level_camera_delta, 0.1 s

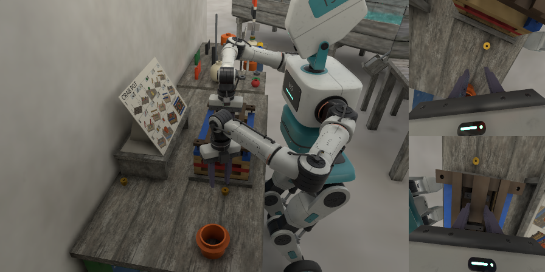R 80 707 1016, 0 100 0, -98 0 19, 39. L 49 752 773, 0 100 0, 95 -1 32, 46. Base. Camera 900, 0 58 81, 100 1 0

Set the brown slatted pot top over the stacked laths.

R500505500501500500486 L500500500 B500500500
